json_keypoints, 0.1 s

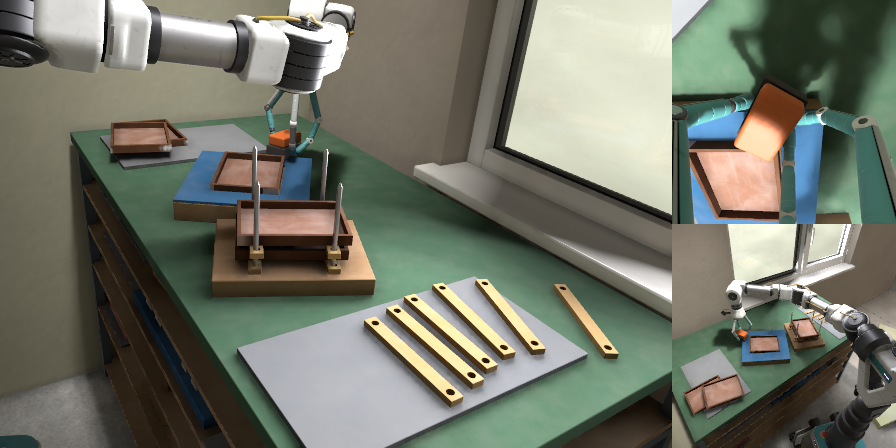R 507 -603 860, -7 7 -100, -65 -76 -1, 37, tips 0 -44 198, 8 13 195, -9 13 195. Base. Camera -730 -481 1290, 88 -17 -44, -15 -98 8
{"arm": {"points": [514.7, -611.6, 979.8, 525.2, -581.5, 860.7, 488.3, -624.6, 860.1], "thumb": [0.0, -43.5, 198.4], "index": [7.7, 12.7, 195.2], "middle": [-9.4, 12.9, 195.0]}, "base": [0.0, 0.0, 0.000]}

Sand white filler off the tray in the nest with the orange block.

{"arm": {"points": [508.3, -592.6, 977.1, 514.0, -568.3, 857.9, 487.0, -599.9, 857.4], "thumb": [0.0, -3.6, 188.5], "index": [4.9, -11.8, 189.3], "middle": [-10.7, -11.8, 191.0]}, "base": [0.1, 0.1, 0.000]}
